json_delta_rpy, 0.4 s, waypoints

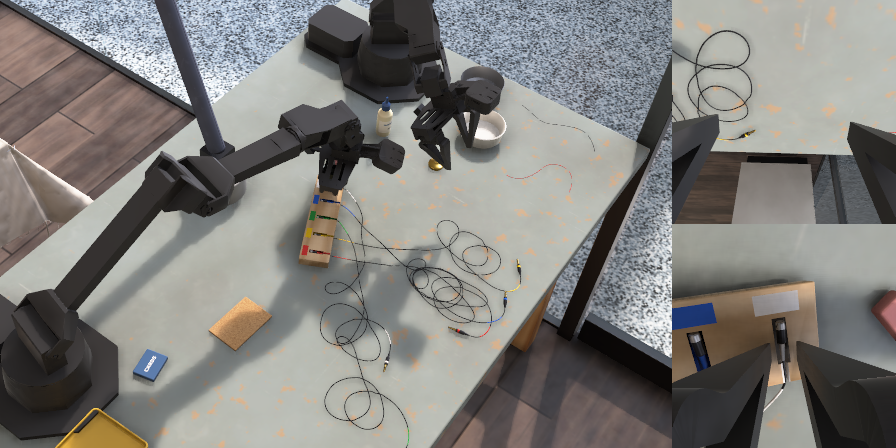R 174 122 30, -12 16 -98, -40 90 19, 13. L 354 234 132, 47 1 -88, 1 100 2, 66. Camera 821 -881 1338, -34 54 -77, 81 59 5

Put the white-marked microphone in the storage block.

{"right": {"position": {"x": 7.9, "y": -20.1, "z": 47.4}, "rotation": {"roll": -2.6, "pitch": -3.0, "yaw": 1.4}, "grip": 0.38}, "left": {"position": {"x": 0.0, "y": -0.2, "z": 0.0}, "rotation": {"roll": -0.1, "pitch": 0.0, "yaw": 0.0}}}
